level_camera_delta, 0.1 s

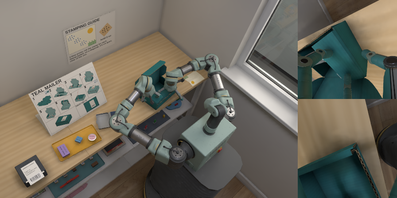R 311 1491 1214, 11 95 28, -12 29 -95, 142, tips 0 -109 127, 94 55 129, -96 55 128. L 163 1422 1106, 22 92 33, -62 39 -68, 72, tips 0 43 147, 38 -22 146, -38 -22 147. Base. Camera 2360, 9 79 60, 99 -11 0

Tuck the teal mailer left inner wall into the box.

R503512499502499490499t500500500i501501499m513499508 L503520505492499513501t500499499i499500500m500500500 B500500500
